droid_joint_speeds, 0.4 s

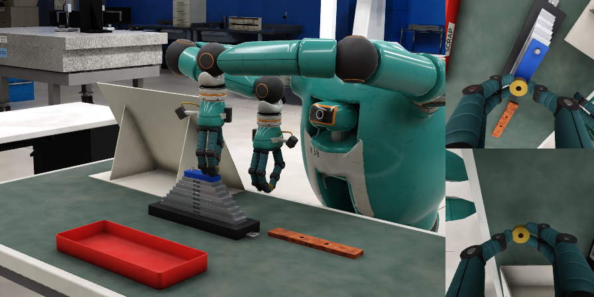R joints 107 45 -84 127 -89 79 -86, 322 -37 54, -1 0 -100, 98 18 -1, 18, tips 0 -18 145, 12 17 146, -12 17 146. L joints 116 35 -84 75 -76 86 -81, 527 -1 137, 0 0 -100, -83 -56 0, 18, tips 0 18 145, 12 -16 146, -12 -18 146. Torso joints 447. Base. Camera 1453 1156 499, -62 -75 -21, -77 64 1

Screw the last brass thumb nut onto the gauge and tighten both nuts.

[0.00, 0.00, 0.00, 0.00, 0.00, 0.00, 0.00, 0.98, 0.000, 0.003, 0.000, 0.000, 0.000, 0.000, 0.000, -0.002, 0.000, -0.08, 0.00, 0.13, 0.02, -0.11, 0.08, -2.22, 0.98, 0.000, 0.003, 0.001, 0.000, -0.002, 0.003, 0.000, 0.000, 0.000, 0.000, 0.000, 0.000, 0.000]
